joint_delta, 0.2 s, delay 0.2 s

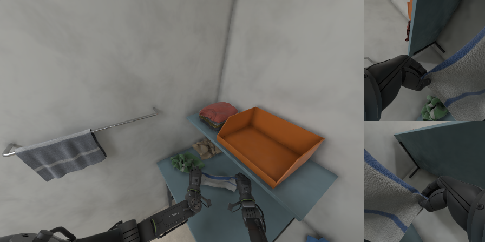R joints 15 -2 -6 55 -22 17 20, 635 -110 947, 75 17 -64, 63 14 76, 3, tips 13 35 103, 17 50 105, 3 52 105, -11 46 102, -23 47 92. L joints 18 8 -47 62 -85 -48 115, 598 98 948, 76 11 -64, -64 -9 -77, 2, tips 15 -34 103, 17 -49 105, 3 -49 104, -11 -49 101, -23 -46 92. Torso joints 940. Base. Head 20 34. Camera 137 30 1628, 77 28 -57, 34 -94 0

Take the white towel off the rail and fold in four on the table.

R441518483532550508462497t501508497i500493497m500496498r500500500l500500500 L457500482503480473521498t500490496i500509497m500501500r500500500l500500500 B500500500 E499500
